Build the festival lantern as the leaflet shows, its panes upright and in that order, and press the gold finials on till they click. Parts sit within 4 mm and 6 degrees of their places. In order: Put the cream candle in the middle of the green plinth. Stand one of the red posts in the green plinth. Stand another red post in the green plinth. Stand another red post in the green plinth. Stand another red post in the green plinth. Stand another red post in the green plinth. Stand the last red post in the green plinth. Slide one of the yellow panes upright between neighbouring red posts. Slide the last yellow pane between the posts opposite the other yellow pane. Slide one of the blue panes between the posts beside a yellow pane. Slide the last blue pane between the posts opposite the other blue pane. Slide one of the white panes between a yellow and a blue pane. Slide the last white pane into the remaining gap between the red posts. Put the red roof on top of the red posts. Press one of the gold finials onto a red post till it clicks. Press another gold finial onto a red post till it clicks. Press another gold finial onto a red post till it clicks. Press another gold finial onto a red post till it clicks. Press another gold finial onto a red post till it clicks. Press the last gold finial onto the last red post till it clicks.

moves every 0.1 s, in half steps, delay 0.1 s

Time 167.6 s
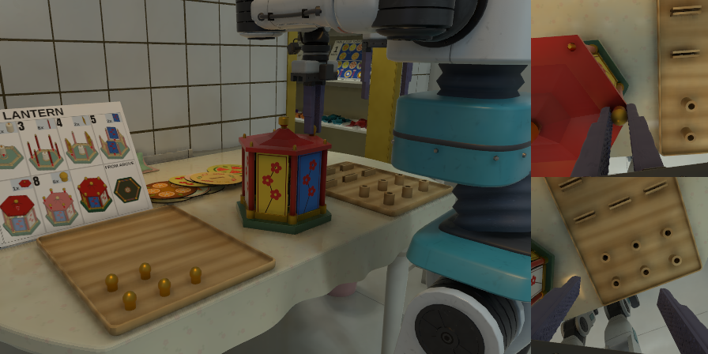C515 R582523536500600500598500519100e657462543 L533543517500600500570500571020e500477449

L499500498
L500500500
hold
hold
hold
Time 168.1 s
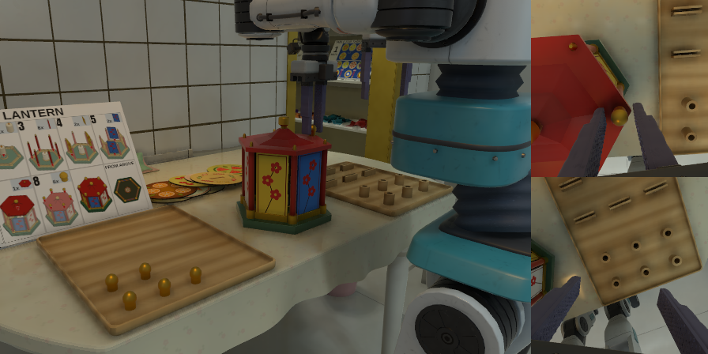C515 R582523536500600500598500519100e657463543 L533543517500600500570500571036e500478449

L500498500
L500488500
L500474500
L500460500
L499452498
L493446487
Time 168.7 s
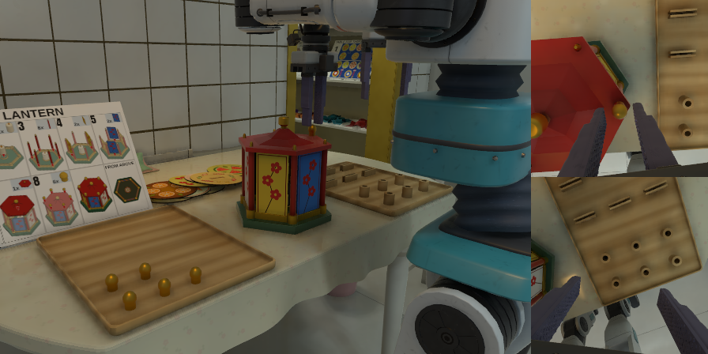C515 R582523536500600500598500519100e657462543 L533536517500600500570500571036e500475449

L483448474
L468460450e454478461
L455474425e434484438
L445490411
L444502407
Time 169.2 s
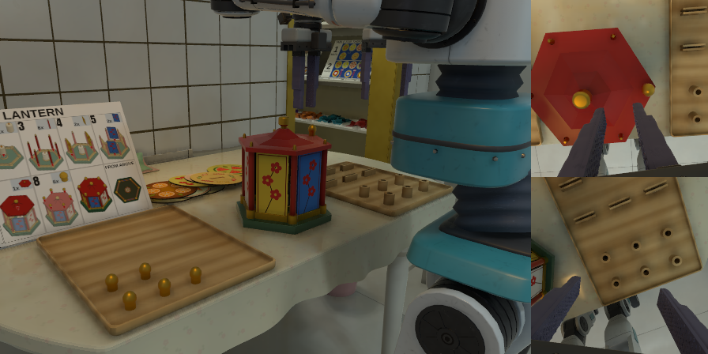C515 R582523536500600500598500519100e657463543 L525525504500600501570499571036e490469440

L442512408
L442518406
L443522405
L444524407
L444526407e466514397
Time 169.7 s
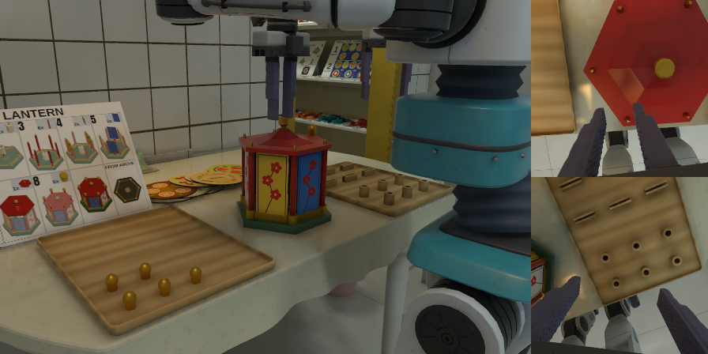C515 R582523536500600500598500519100e657463543 L509529478500600501570499571036e473473416

L444528407e474512395
L445530409e484516395
L445532411e491516395
L445536411e501514394
L446536413
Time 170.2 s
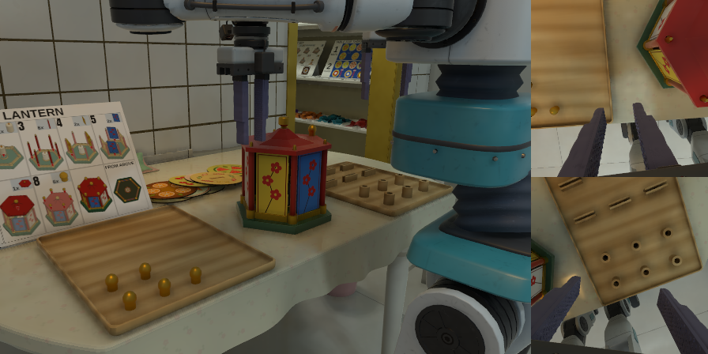C515 R582523536500600500598500519100e657463543 L494537453500600501570499571036e467478386

L449544414
L450550418
L451556422
L453564425498500501500
L459574432
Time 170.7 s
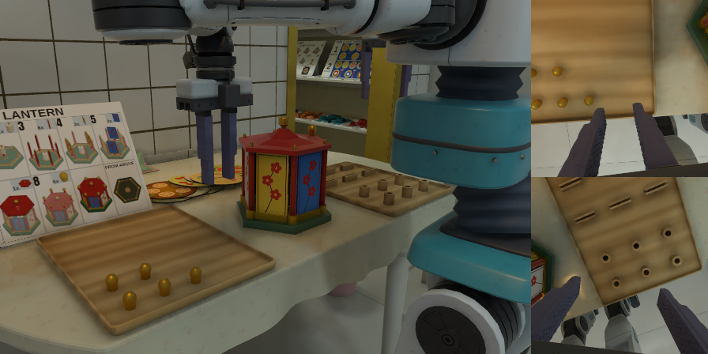C515 R582523536500600500598500519100e657463543 L481551430500600501570499571036e473481357

L465582442
L471588455
L478588467
L488574483
L495554493
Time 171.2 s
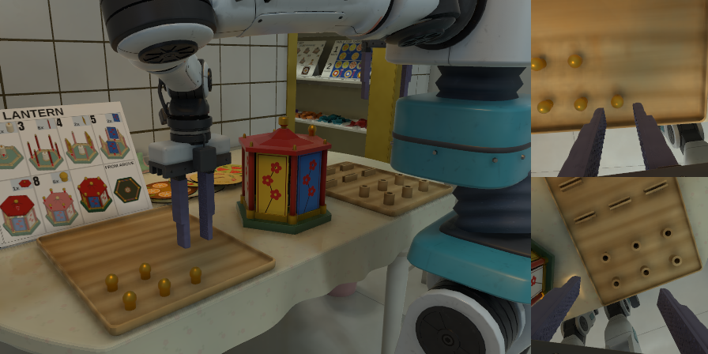C515 R582523536500600500598500519100e657463543 L472576417500600500570500571036e479485346

L499528498
hold
hold
hold
L500520500
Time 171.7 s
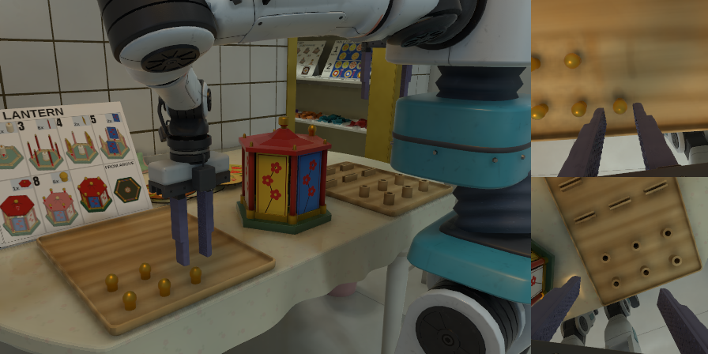C515 R582523536500600500598500519100e656463543 L472579416500600500570500571036e479486346

L500542500e493506515
L501546502
L501534502
L501520497
hold
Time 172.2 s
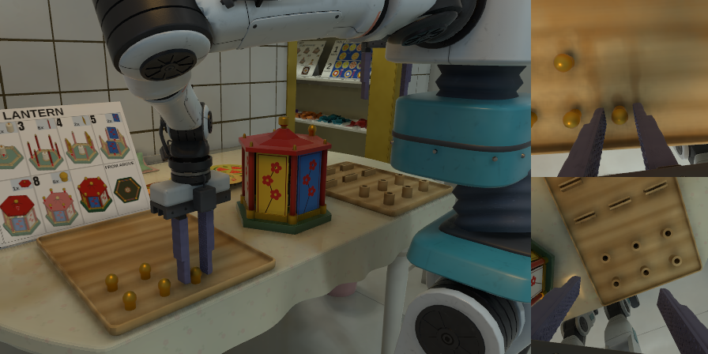C515 R582523536500600500598500519100e656463543 L473588416500600500570500571036e478488349

hold
L501498502500500500464
hold
hold
L500500500
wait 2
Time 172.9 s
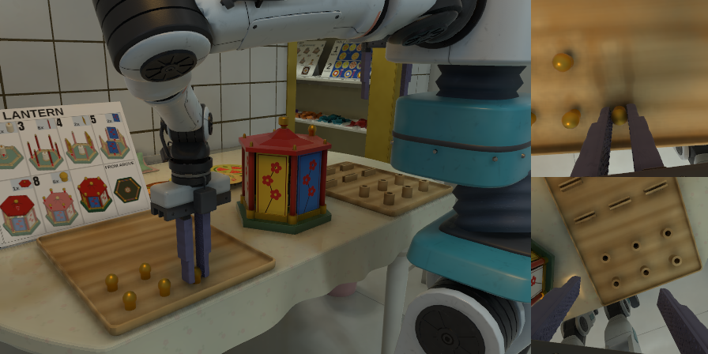C515 R582523536500600500598500519100e657463543 L473588416500600500570500571020e478488349

L500496500
L500474500
L501446502
L503422508
L507406519
L512406534
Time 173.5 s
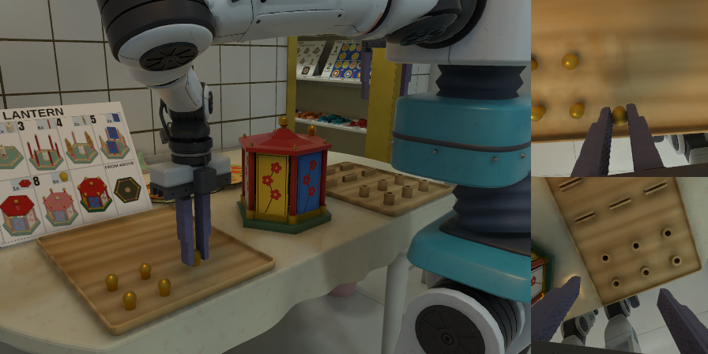C515 R582523536500600500598500519100e657463543 L473578417500600500570500571020e479485346

L517414549
L523422564
L525430572
L527438577e468488579
L529444583
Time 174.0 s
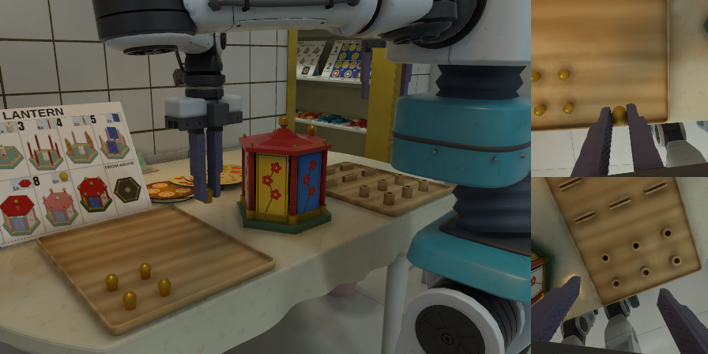C515 R582523536500600500598500519100e656463543 L478554432500600500570500571020e473483357

L529450587
L531456589
L532460591
L530462591
L532464592e505480598
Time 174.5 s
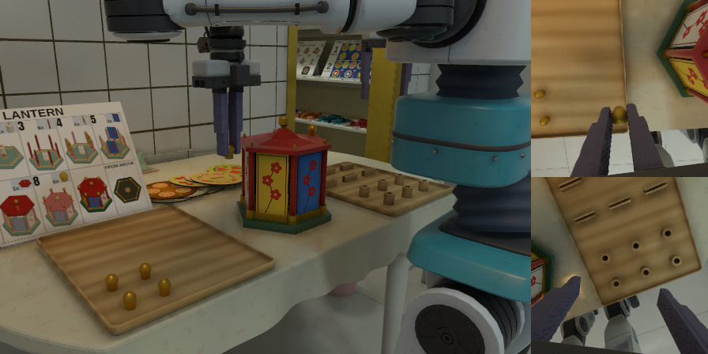C515 R582523536500600500598500519100e656462543 L486541456500600499570501571020e467480384

Re499496498 L533468594e513478597
L533470594
L532470592
L531470595
L533474594
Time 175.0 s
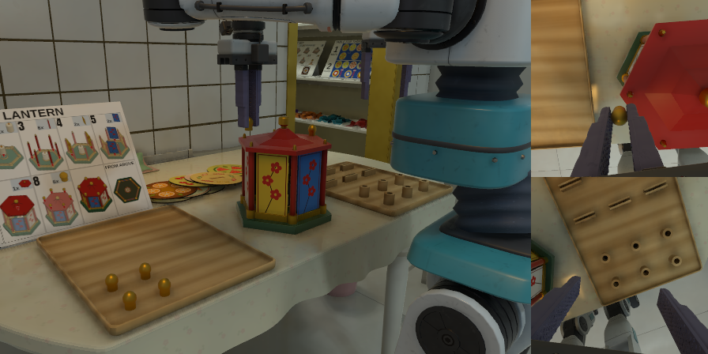C515 R582523536500600500598500519100e657462543 L495532482500600499570501571020e472475411

L534476596
L532478597
L532482597e566476585
L532490597
L529504587
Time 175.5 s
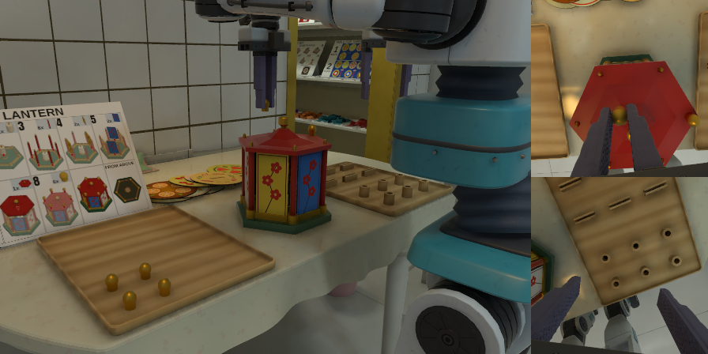C515 R582523536500600500598500519100e657462543 L504525508501600498570501571020e487470437

L523518572
L513528549
L505534526
L500524511
hold
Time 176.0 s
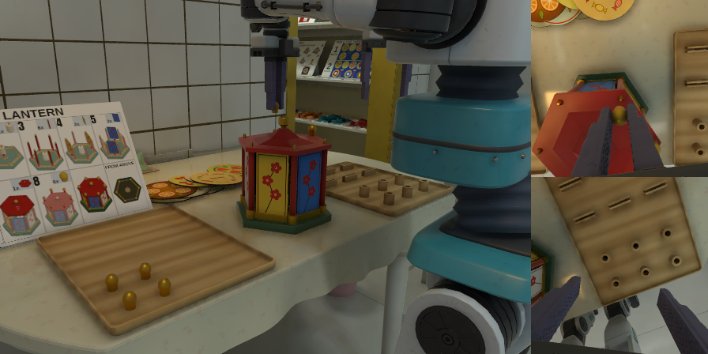C515 R582523536500600500598500519100e657462543 L509530524500600499570500571020e502471451

hold
hold
hold
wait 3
L497520499
L498538501
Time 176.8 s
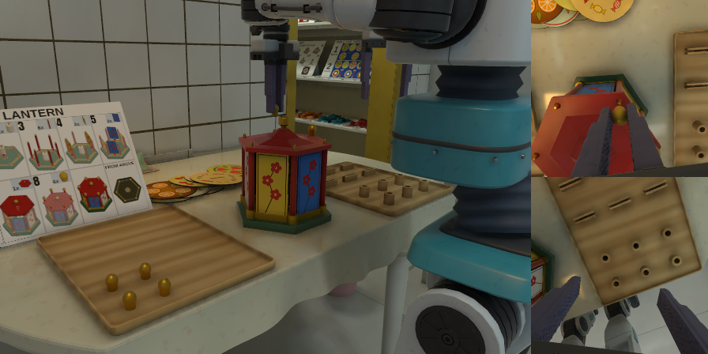C515 R582523536500600500598500519100e657462543 L509531525500600500570500571020e502472451

L498540501
L501532502
L502526499
L502522499
L500520500
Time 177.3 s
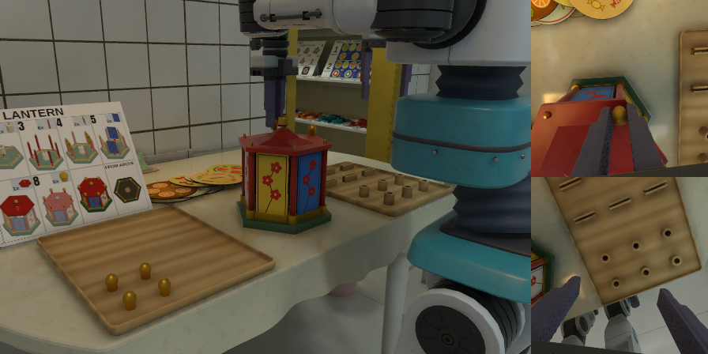C515 R582523536500600500598500519100e657462543 L509541525500600500570500571020e501477450

L500518500
L500518500
L500524500500500500500
hold
hold
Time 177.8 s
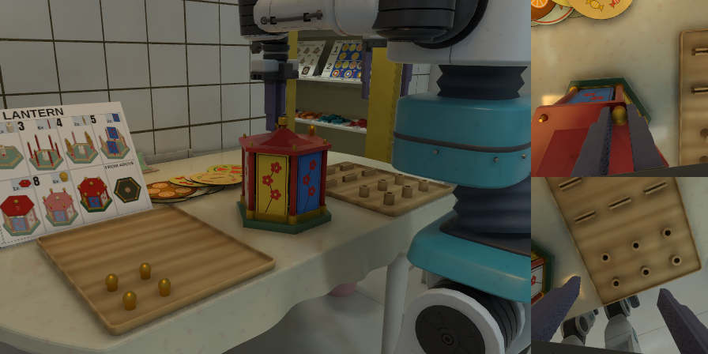C515 R582523536500600500598500519100e657462543 L509542525500600501570500571020e501479450

L497512499
L497504499498500501516
L498502501
L500502500500500500500
hold
R500500500
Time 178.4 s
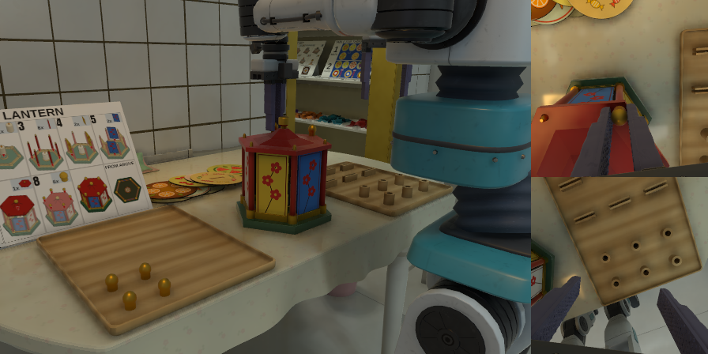C515 R582523536500600500598500519100e657462543 L509542525500600500571500571020e501479450

hold
L500496500e498490501
L500482500
L500468500
L500462500
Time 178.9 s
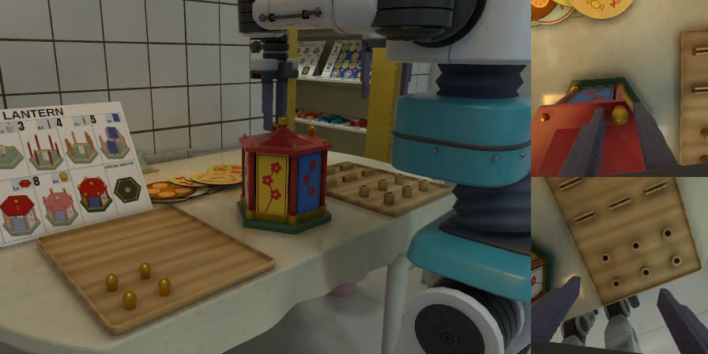C515 R582523536500600500598500519100e657462543 L509541525500600500571500571036e501477450

L499460496
L490466482
L479478465
L464488439
L452498417e420498424
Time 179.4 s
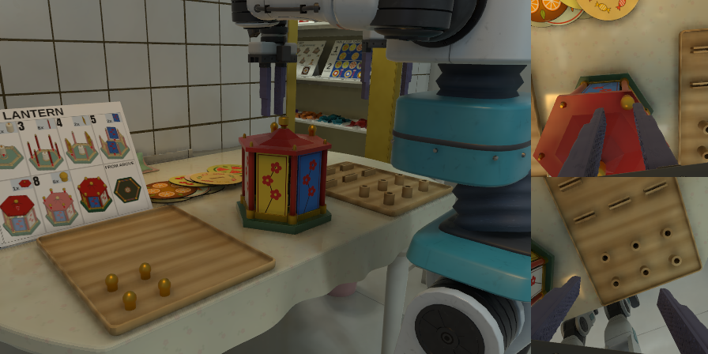C515 R582523536500600500598500519100e657462543 L507532521499600500571500571036e497473447

L447506409
L446508407
L445512405
L445514405
L445516405
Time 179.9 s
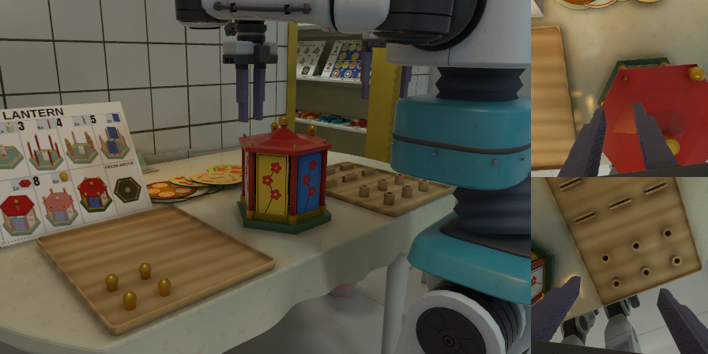C515 R582523536500600500598500519100e657462543 L493533497499600501571500571036e477475423

L446518407e466508408
L446518407e473504404
L448518406
L448520406
L447522409
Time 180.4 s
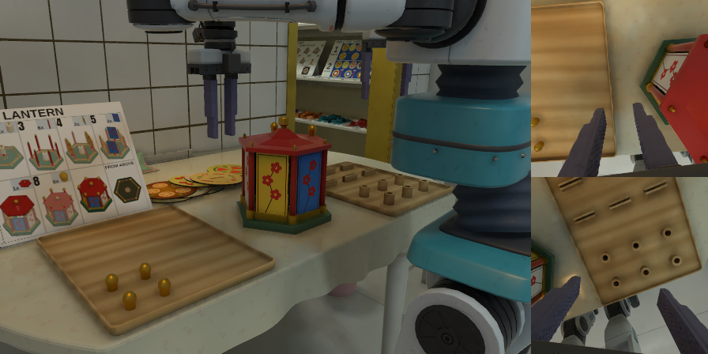C515 R582523536500600500598500519100e657462543 L478537471499600501571500571036e468477396

L447526410
L449530410
L450534412
L451540413
L452548417
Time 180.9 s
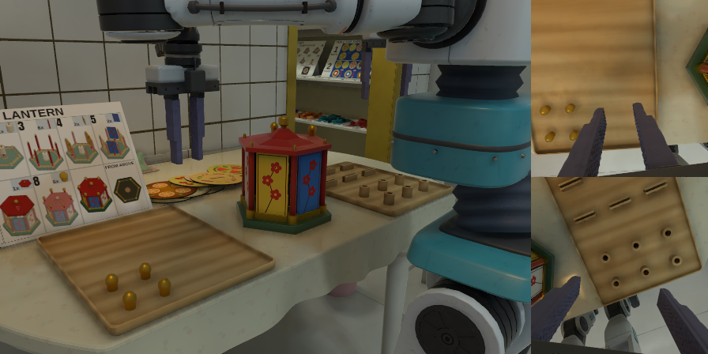C515 R582523536500600500598500519100e657462543 L464545445500600501571500571036e469481370

L454556423e519502440
L458568430
L463576437
L472586450
L480588467
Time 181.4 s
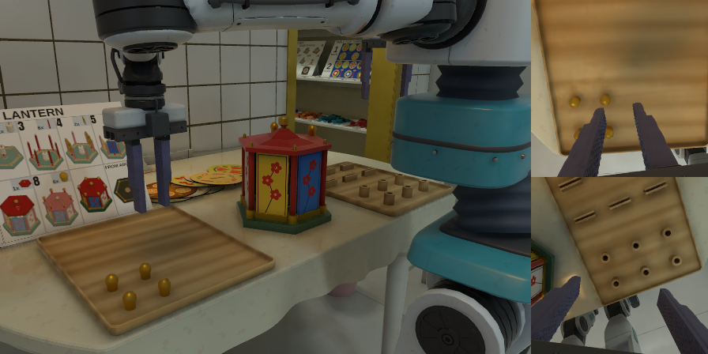C515 R582523536500600500598500519100e657462543 L452562425500600500571500571036e475483354

L490572482
L497552492
L497526499
L498508501
L500500500
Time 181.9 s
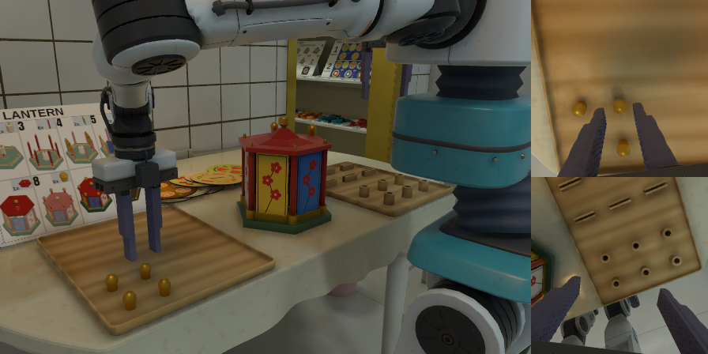C515 R582523536500600500598500519100e657462543 L449579420500600500571500571036e475487353

hold
hold
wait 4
L503522501
L503542501
L500544500
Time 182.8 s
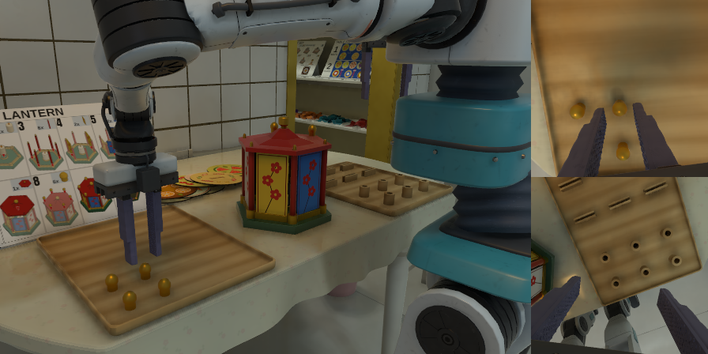C515 R582523536500600500598500519100e657462543 L450582420500600500571500571036e475488354

L499534498
L500520500
hold
hold
L500500500500500500464
hold
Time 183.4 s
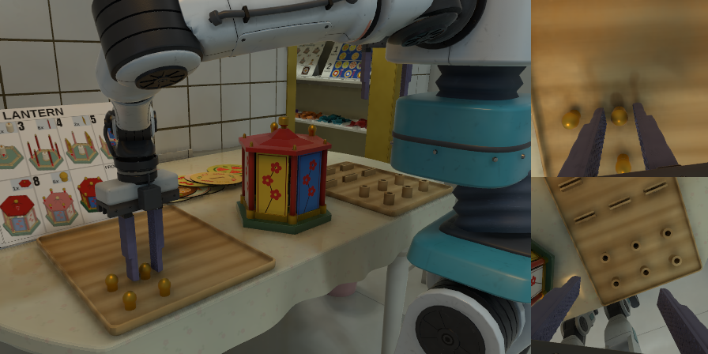C515 R582523536500600500598500519100e657462543 L450589420500600500571500571036e475490356

hold
hold
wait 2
L500494500
L500472500
L501444502
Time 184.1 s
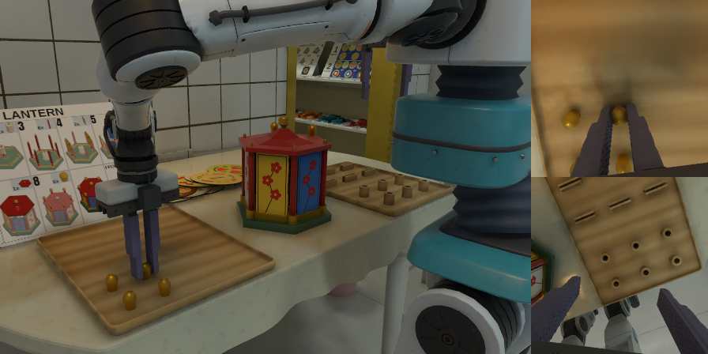C515 R582523536500600500598500519100e657462543 L450588420500600500571500571020e475490356

L505418502e503470484
L509400507
L520396516
L533402527
L544410535
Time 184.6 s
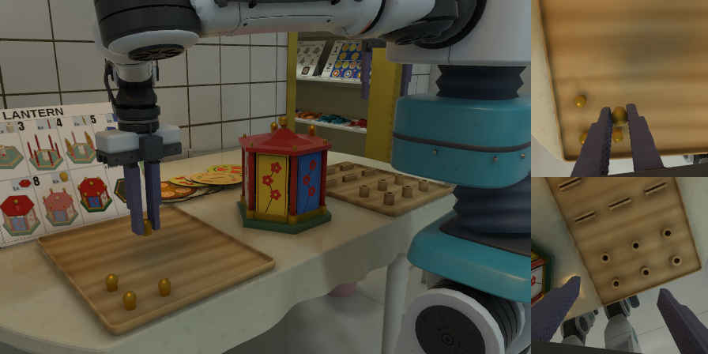C515 R582523536500600500598500519100e657462543 L452566422499600501571500571020e476484352

L556420544
L565432553
L571442558e479484550
L576450560
L579460563
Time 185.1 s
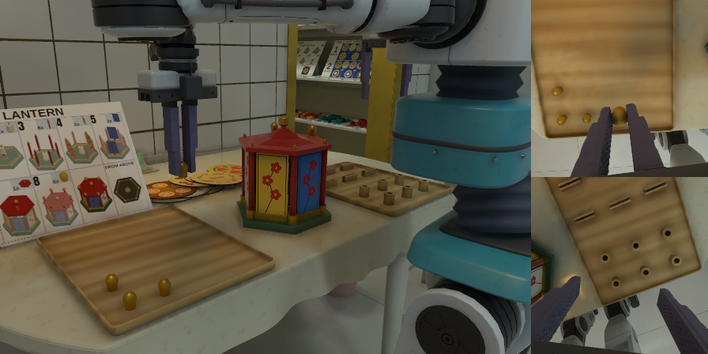C515 R582523536500600500598500519100e657462543 L468544435499600500570501571020e472480360

L583470566
L583474568
L583480568
L583484568e498488596
Re503504501 L584488570e507486597
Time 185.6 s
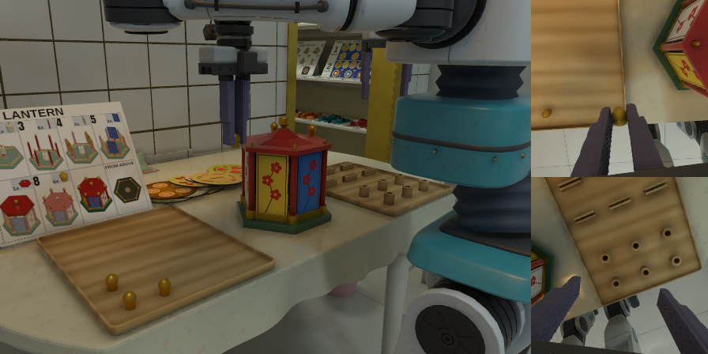C515 R582523536500600500598500519100e657461543 L493535455499600500570501571020e467477388

L586490569e512488600
L586492569
L586492569
L585492568
L583492568
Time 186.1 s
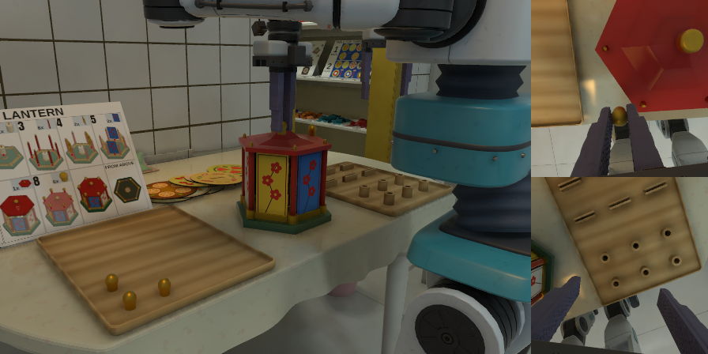C515 R582523536500600500598500519100e657462543 L514533473499600499570501571020e472475412

L583492566
L578494564
L562494550e544488559
L542496534
L521498518
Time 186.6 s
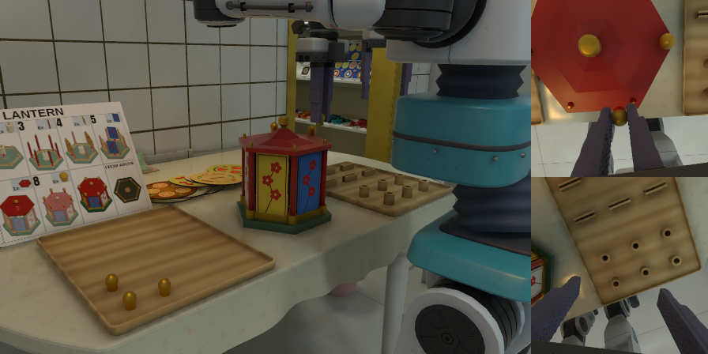C515 R582523536500600500598500519100e657462543 L535531490499600499571501571020e485472435

hold
hold
hold
L498518501
L498536501
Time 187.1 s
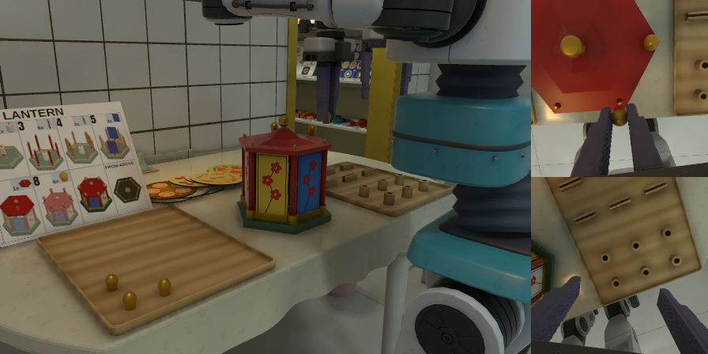C515 R582523536500600500598500519100e657462543 L538531492500600500570500571020e487472437

L500540500
L500534500503500501500
L500528500
L500522500
L500520500
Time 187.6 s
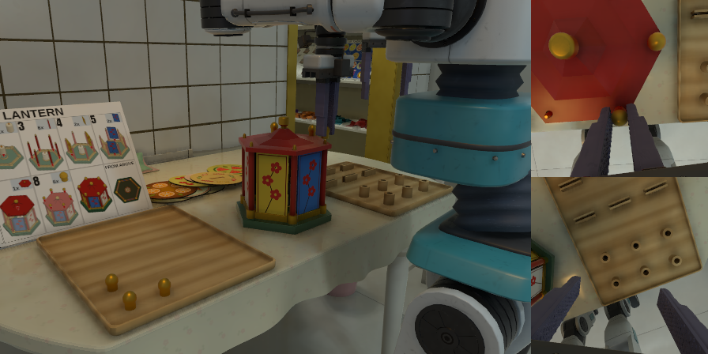C515 R582523536500600500598500519100e657462543 L537540492499600501570500571020e486477437

L500518500
L500516500
L499520498
L499520498
hold
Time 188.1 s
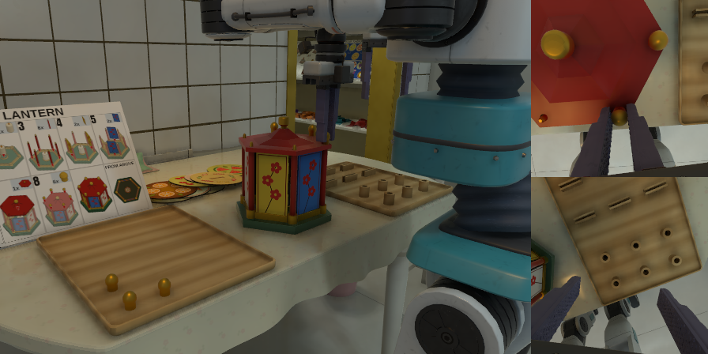C515 R582523536500600500598500519100e657462543 L538543492499600502571499571020e486478437

hold
L497510499
L497502499497500499516
L498500501
L500500500
hold
L500496500
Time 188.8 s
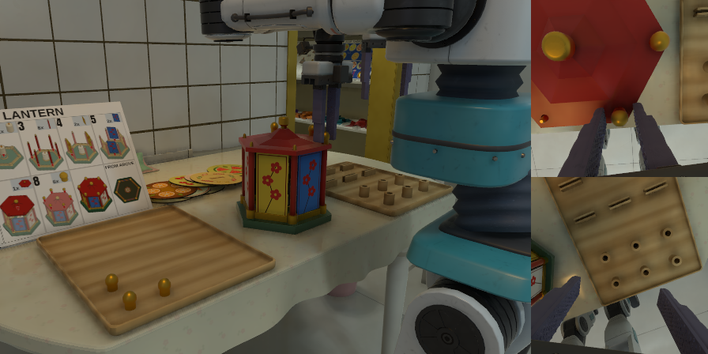C515 R582523536500600500598500519100e657462543 L537543492500600500570500571036e486479437

L500484500
L500470500
L500458500
L499450498e503470501
L492450490e495466491
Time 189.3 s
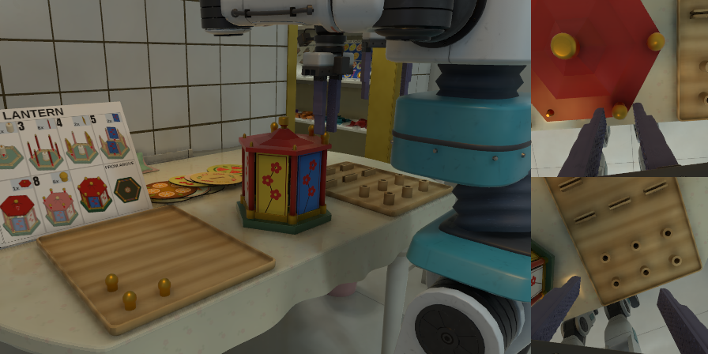C515 R582523536500600500598500519100e657462543 L537537492500600501570500571036e486476437

L480458479
L463476460
L445498441
L435516430
L431530425
